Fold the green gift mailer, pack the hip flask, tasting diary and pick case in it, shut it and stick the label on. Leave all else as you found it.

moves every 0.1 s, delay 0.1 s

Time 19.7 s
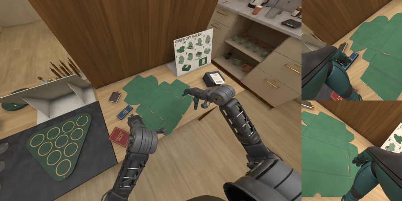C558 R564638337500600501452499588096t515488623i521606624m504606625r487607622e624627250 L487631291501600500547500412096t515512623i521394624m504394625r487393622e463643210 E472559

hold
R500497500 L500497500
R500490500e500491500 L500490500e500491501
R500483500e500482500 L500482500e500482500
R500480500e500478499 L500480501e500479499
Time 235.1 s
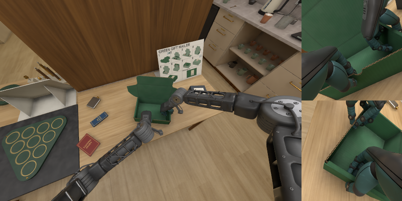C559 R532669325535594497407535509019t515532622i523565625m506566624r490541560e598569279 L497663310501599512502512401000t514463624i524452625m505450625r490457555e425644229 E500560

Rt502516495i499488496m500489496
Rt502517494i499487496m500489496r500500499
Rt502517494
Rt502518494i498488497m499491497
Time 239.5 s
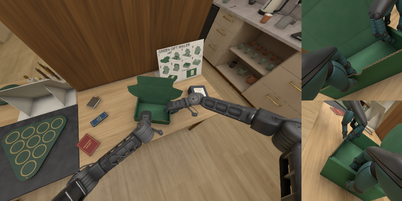C559 R534665324493600500401493509010t515534624i524559625m507559625r490540566e617580266 L497664310501599512502512401000t514463624i524453625m505450625r490457555e425644229 E500560

R500506498m500501500
R501507498t500501500i499499500m499498499
R501508498t500506498i499495499m499494498r500500499
R501510498t501511496i499492498m499492497r500500497
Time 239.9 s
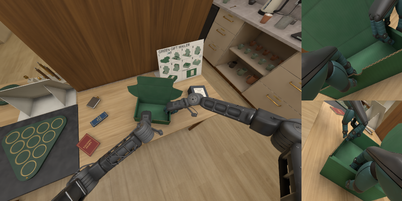C559 R533666324493600501401493509008t515535624i523558625m506557625r490541564e617581266 L497664310501599512502512401000t514463624i524453625m505450625r490457555e425644229 E500560

R502512497t501513495i499493498r500501497
R502513497t501514495i499496498r500501498
R503514497t501513496i499496499m500495498r500501498
R503516497r500500498
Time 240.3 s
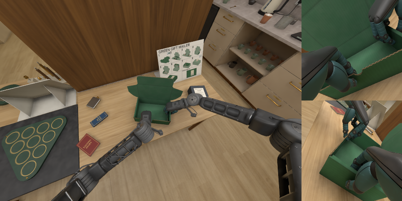C559 R533667324493600502401493508005t516535624i523555624m506554624r490544560e616582266 L497664310501599512502512401000t514463624i524453625m505450625r490457555e425644228 E500560

R503517497r500500499
Rr500499499
hold
hold
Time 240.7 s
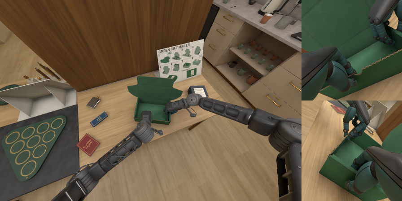C559 R533667325494600503400494507005t516533624i523554624m506553623r490545558e616582266 L497664310501599512502512401000t514463624i524453625m505450625r490457555e425644228 E500560

R502508497498501501500t500508498i500499499m500499499
R501501498499501500500t500501500i500501500m500501500r500500501e500496501
R500498498t500498500i500502500m500502500
R499495498t500495500i500503500m500503500
